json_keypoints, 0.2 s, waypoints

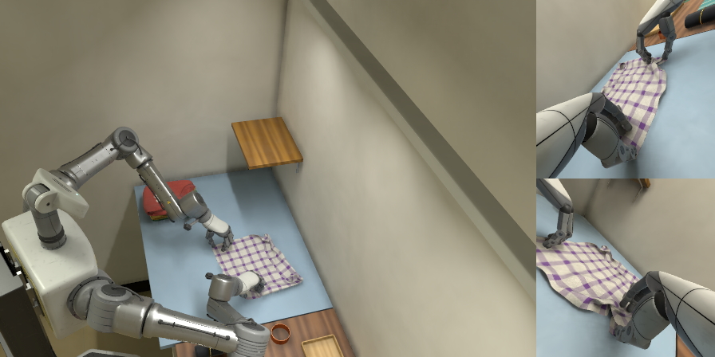R 611 -208 821, 21 1 -98, 98 6 21, 32, tips 15 27 134, 25 76 135, 6 76 136, -11 76 131. L 642 37 816, 0 0 -100, -65 76 0, 25, tips 15 -30 134, 25 -71 135, 7 -71 135, -11 -72 131. Base. Camera -132 -1042 2435, 50 54 -68, 77 -63 7
{"right": {"points": [586.5, -209.4, 938.3, 586.0, -209.5, 815.5, 636.8, -206.2, 826.4], "thumb": [14.8, 27.4, 133.8], "index": [25.0, 75.5, 135.3], "middle": [6.5, 75.6, 135.5], "ring": [-11.4, 75.9, 131.4]}, "left": {"points": [642.6, 37.1, 936.1, 627.6, 53.7, 816.1, 656.7, 19.8, 816.1], "thumb": [15.2, -30.4, 134.2], "index": [24.8, -71.2, 135.2], "middle": [6.6, -71.4, 135.3], "ring": [-11.2, -72.1, 131.1]}, "base": [0.0, 0.0, 0.000]}

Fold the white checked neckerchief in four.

{"right": {"points": [584.0, -212.0, 935.3, 582.2, -212.2, 812.2, 635.7, -208.7, 823.6], "thumb": [13.8, 24.3, 133.9], "index": [25.0, 75.6, 135.3], "middle": [6.5, 75.7, 135.5]}, "left": {"points": [642.8, 37.3, 934.6, 627.4, 54.2, 814.6, 657.0, 19.8, 814.5], "thumb": [15.0, -30.1, 134.3], "index": [24.8, -71.6, 135.3], "middle": [6.6, -71.6, 135.4], "ring": [-11.2, -72.2, 131.1]}}
